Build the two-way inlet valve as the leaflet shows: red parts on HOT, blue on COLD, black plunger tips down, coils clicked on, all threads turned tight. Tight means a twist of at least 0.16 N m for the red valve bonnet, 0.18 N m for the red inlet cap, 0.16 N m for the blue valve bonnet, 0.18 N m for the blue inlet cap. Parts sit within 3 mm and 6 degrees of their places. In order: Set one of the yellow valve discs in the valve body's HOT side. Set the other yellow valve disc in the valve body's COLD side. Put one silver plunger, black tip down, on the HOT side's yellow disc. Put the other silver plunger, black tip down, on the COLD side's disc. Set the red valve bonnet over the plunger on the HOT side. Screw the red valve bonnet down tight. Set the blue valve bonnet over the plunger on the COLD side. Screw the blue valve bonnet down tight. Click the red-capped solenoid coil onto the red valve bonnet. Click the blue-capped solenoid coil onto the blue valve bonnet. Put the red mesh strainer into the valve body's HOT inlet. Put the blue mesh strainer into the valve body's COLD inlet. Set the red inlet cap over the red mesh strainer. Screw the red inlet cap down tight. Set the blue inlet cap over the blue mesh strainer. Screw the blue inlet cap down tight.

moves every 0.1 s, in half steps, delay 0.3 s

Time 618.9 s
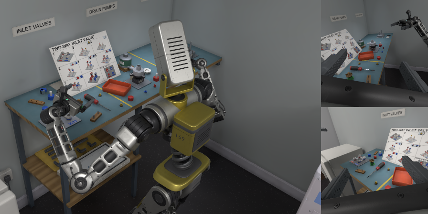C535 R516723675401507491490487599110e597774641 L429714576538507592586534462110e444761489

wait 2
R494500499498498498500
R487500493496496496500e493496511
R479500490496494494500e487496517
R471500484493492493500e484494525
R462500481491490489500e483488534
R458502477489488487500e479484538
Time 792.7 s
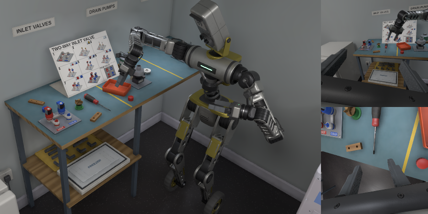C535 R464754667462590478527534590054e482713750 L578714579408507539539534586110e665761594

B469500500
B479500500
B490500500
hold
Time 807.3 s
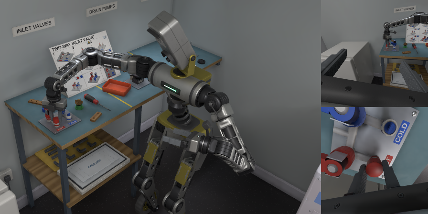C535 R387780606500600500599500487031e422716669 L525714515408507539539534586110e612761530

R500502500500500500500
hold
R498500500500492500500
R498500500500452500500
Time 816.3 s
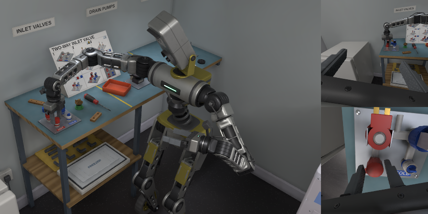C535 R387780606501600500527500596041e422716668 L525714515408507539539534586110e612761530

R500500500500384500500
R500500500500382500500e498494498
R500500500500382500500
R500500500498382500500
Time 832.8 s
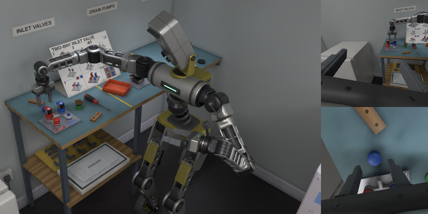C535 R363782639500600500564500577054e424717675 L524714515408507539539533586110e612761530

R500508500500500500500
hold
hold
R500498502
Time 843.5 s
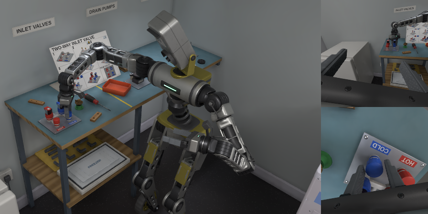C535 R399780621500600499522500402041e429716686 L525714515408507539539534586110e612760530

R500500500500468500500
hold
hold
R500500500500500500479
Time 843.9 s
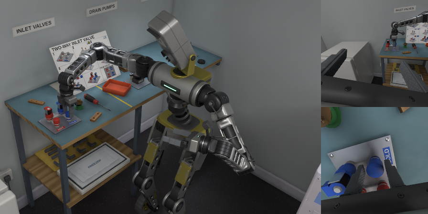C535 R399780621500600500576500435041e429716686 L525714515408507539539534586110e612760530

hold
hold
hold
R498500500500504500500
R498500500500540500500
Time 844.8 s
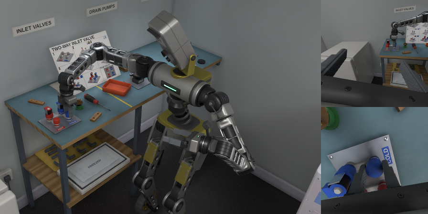C535 R399780621500600500557500418032e429716686 L525714515408507539539534586110e612760530

R498500500500620500500e500494498 Le500500498
R498500500500620500500
R498500500500620500500
R498500500500618500500
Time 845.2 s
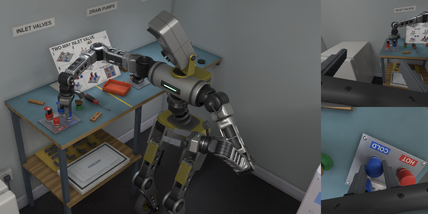C535 R399780621500600500474500404032e429716686 L525714515408507539539534586110e612761530

R498500500500618500500
R498500500500620500500
R498500500500620500500
R498500500500618500500
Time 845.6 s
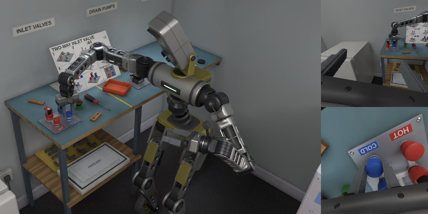C535 R399780621500600500415500448032e429716686 L525714515408507539539534586110e612761530

R498500500500618500500
R498500500500620500500
R498500500500620500500
R498500500500620500500e500494500 Le500500500
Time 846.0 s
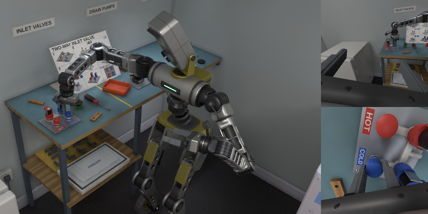C535 R399780621500600500409500542032e429716686 L525714515408507539539534586110e612761530

R498500500500618500500
R498500500500618500500
R498500500500620500500
R498500500500620500500
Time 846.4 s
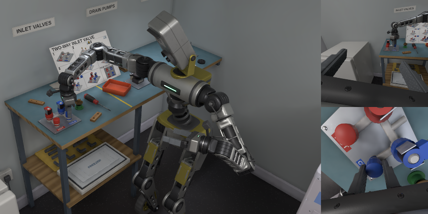C535 R399780621500600500474500596032e429716686 L525714515408507539539534586110e612761530

R498500500500618500500
R498500500500618500500
R498500500500620500500
R498500500500620500500
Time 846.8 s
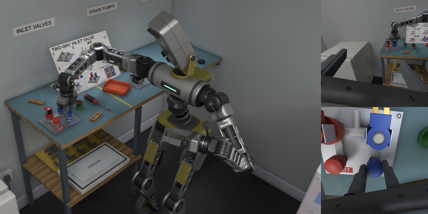C535 R399781621500600500548500588032e429716686 L525714515408507539539534586110e612761530

R498500500500616500500
R498500500500580500500
R498498500500534500500e498494500
hold
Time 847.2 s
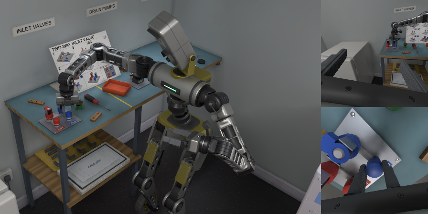C535 R399781621500600500599500510032e429717686 L525714515408507539539534586110e612761530

hold
R498498500500500500510
R498498500500500500509
hold
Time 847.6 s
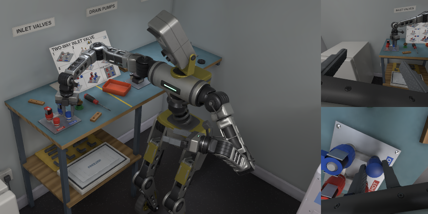C535 R399781621500600500600500495032e429716686 L525714515408507539539534586110e612760530

hold
R502500500500496500500
R500500500500460500500
R500500500500416500500
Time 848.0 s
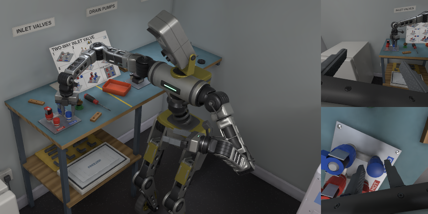C535 R399780621500600500600500495041e429716686 L525714515408507539539534586110e612760530

R500500500500390500500
R500500500500382500500
R500502500500382500500
R500500500500382500500
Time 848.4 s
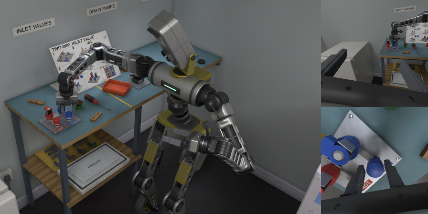C535 R399780621500600500594500535041e429716686 L525714515408507539539534586110e612760530

R500500500500382500500
R500500500500382500500
R500500500498382500500
R500500500498384500500e500492502 Le500500498
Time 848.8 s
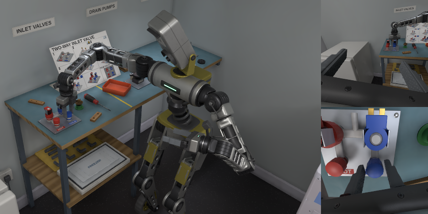C535 R399780621500600500523500597041e429717686 L525714515408507539539534586110e612760530

R500500500500384500500
R500498498500382500500
R500502502500382500500
R500500502500382500500
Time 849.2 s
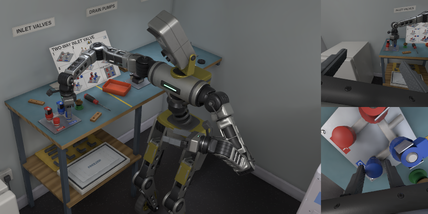C535 R399781621500600500450500586041e429716686 L525714515408507539539534586110e612760530

R500500500500382500500
R500500498500382500500
R500500500498384500500
R500500500500384500500
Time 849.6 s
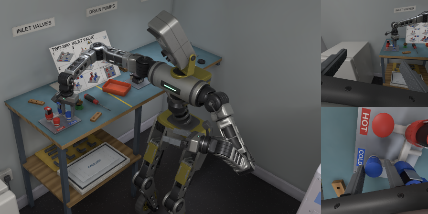C535 R399780621500600500400500506041e429716686 L525714515408507539539534586110e612760530

R500500500500382500500
R500500500500382500500
R500500500500382500500
R500500500500382500500e500494498 Le500500498
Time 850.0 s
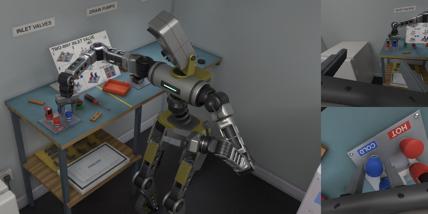C535 R399780621500600500431500428041e429716686 L525714515408507539539534586110e612760530

R500500500500382500500
R500498500500382500500
R500500502500382500500
R500500500500386500500
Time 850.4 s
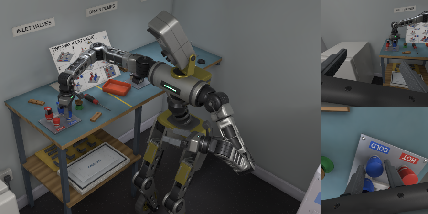C535 R399781621500600500500500400041e429716686 L525714515408507539539534586110e612760530

R500502500500422500500
R500500500500468500500
R500500500
hold
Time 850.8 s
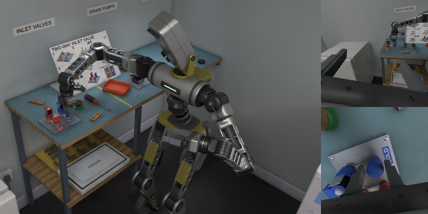C535 R399780621500600500574500433041e429716686 L525714515408507539539534586110e612760530

hold
hold
R500500500500500500479
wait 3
R498500500500518500500
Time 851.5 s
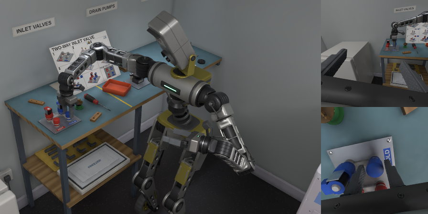C535 R399780621500600499578500438032e429716686 L525714515408507539539534586110e612760530

R498500500500562500500
R498500500500600500500
R498500500500616500500
R498500500500620500500
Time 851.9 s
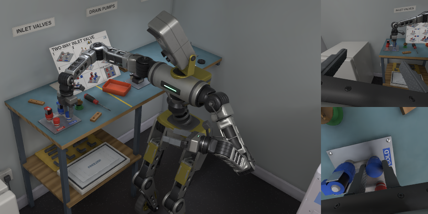C535 R399780621500600500575500434031e429716686 L525714515408507539539534586110e612760530

R498500500500620500500
R498500500500618500500e500494498 Le500500500
R498500500500618500500
R498500500500618500500
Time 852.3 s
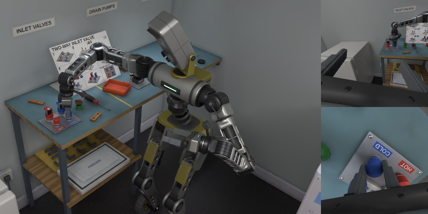C535 R399781621500600500506500400031e429717686 L525714515408507539539534586110e612760530

R498500500500618500500
R498500500500618500500
R498500500500618498500
R498500500500618500500
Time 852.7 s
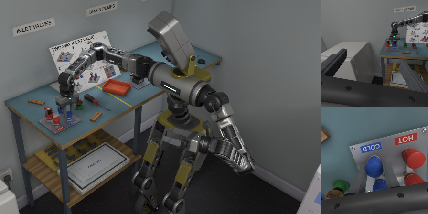C535 R399781621500600500427499432031e429716686 L525714515408507539539534586110e612760530

R498500500500618500500
R498500500500618500500
R498500500500618498500
R498500500500618498500
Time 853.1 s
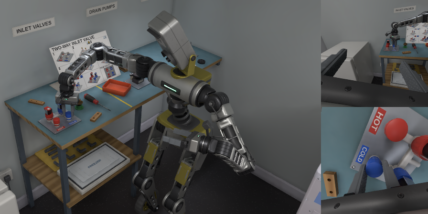C535 R399781621500600500403500522031e429716686 L525714515408507539539534586110e612760530

R498500500500618500500e500494498 Le500500500
R498500500500618500500
R498500500500618500500
R498500500500618500500
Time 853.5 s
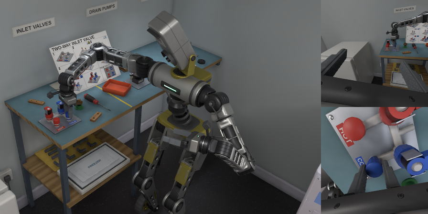C535 R399781621500600500445500583031e429717686 L525714515408507539539534586110e612760530

R498500500500618500500
R498500500500618500500
R498500500500618500500
R498500500500618500500
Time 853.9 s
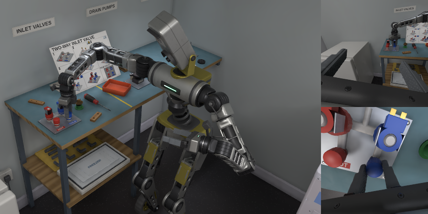C535 R399781621500600500528500596031e429716686 L525714515408507539539534586110e612760530

R498500500500618500500
R498500500500600500500
R498500500500554500500
R498500500500518500500
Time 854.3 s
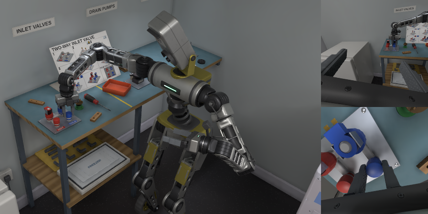C535 R399781621500600500592500540031e429717686 L525714515408507539539534586110e612760530

hold
hold
R498500500500498500510
hold
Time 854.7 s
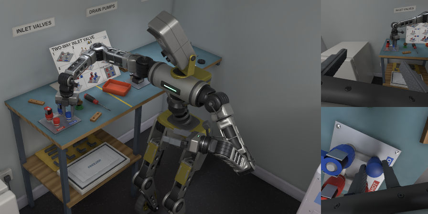C535 R399781621500600500600500495031e429717686 L525714515408507539539534586110e612760530

hold
hold
R502500500500480500500
R500500500500436500500e500492500 Le500500500
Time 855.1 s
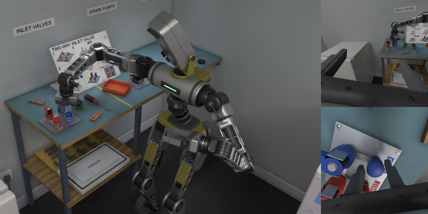C535 R399781621500600500600500495041e429717686 L524714515408507539539534586110e612760530

R500500500500398500500
R500498500500384500500
R502500502500382500500
R500500500500382500500
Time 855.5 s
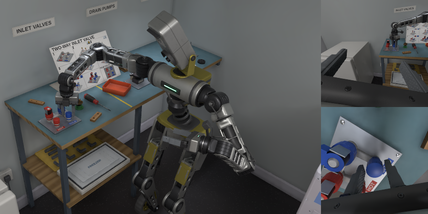C535 R399781621500600500597500526041e429716686 L525714515408507539539534586110e612760530

R500500500500380500500
R500500500500380500500
R500500500500382500500
R500500500500382500500
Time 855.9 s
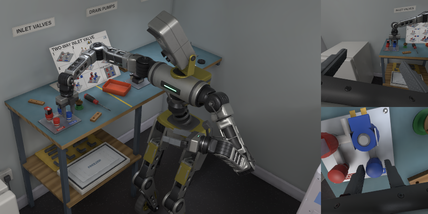C535 R399781621500600500552500585041e429716686 L525714515408507539539534586110e612760530

R500500500500380500500
R500500500500380500500
R500500500500382500500e498494502
R500500500500382500500
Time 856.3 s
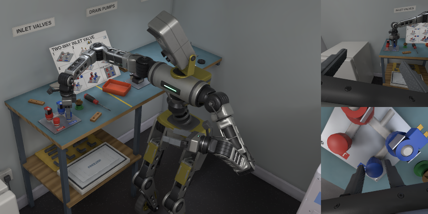C535 R399781621500600500457500590041e429717686 L525714515408507539539534586110e612760530

R500500500498380500500
R500500500500380498500
R498500500500382500500
R500500498500382500500
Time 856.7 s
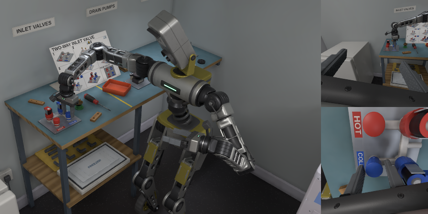C535 R399781621500600500403500524041e429716686 L525714515408507539539534586110e612760530

R500500500500380500500
R500500500500380500500
R500500500500382500500
R500500500500382500500
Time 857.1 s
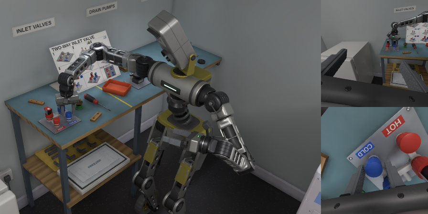C535 R399781621500600500413500450041e429716686 L525714515408507539539534586110e612760530

R500500500500398500500
R500500500500444500500
hold
R500500500500498500500
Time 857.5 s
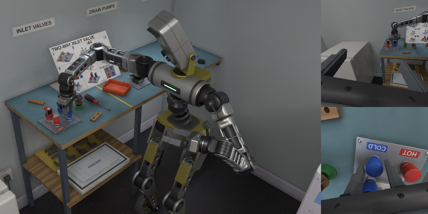C535 R399781621500600500493500400041e429717686 L525714515408507539539534586110e612760530

hold
hold
R500500500500500500479
hold
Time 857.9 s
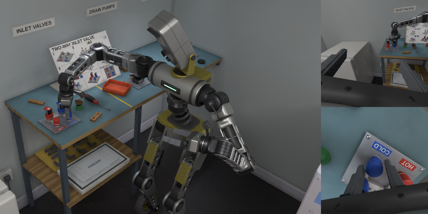C535 R399781621500600500509500400041e429717686 L525714515408507539539534586110e612760530

hold
hold
R500500500500520500500
R500500500500564500500
R500500500500600500500
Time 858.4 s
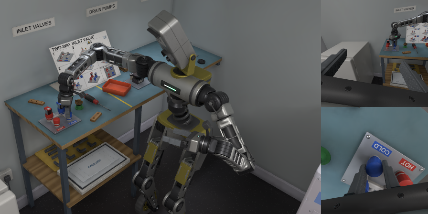C535 R399781621500600500509500400031e429717686 L525714515408507539539534586110e612760530

R500500500500616500500
R500500500500618500500
R500500500500618500500
R500500500500618500500
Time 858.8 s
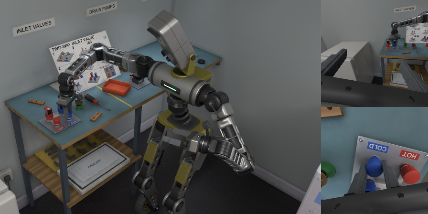C535 R399781621500600500458500409031e429717686 L525714515408507539539534586110e612760530

R500500500500620500500
R498500500500620500500
R498500498500618500500
R498500498500618500500
